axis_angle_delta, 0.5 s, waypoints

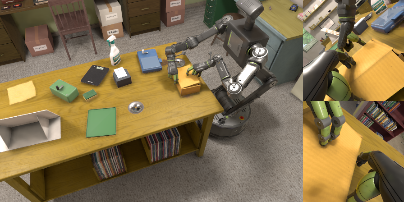R 572 -14 815, 0 -1 -100, 14 99 0, 91, tips 13 -4 125, 23 101 124, 6 102 125, -10 40 66, -21 39 60. L 434 27 848, 34 -7 -94, -91 21 -35, 84, tips 14 8 123, 24 -90 126, 6 -91 125, -10 -40 66, -21 -39 59. Base. Camera 1121 1221 2125, -18 -62 -76, -95 31 -3

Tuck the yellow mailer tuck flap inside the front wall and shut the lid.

right position: -0.2 0.2 0.0; rotation: 0.96 -0.21 0.20 0.6; gripper: 9.6; thumb: 0.7 -0.6 -0.1; index: 0.2 0.4 -0.1; middle: 0.0 0.1 0.0; ring: 0.0 0.0 0.0; little: 0.0 0.0 0.0
left position: 0.4 0.1 0.6; rotation: -0.06 -0.42 0.90 0.3; gripper: 5.4; thumb: 0.2 -1.7 0.2; index: 0.0 0.8 0.0; middle: -0.1 0.8 0.0; ring: 0.0 0.0 -0.5; little: 0.1 -0.1 -0.4
base: 0.0 0.0 0.0
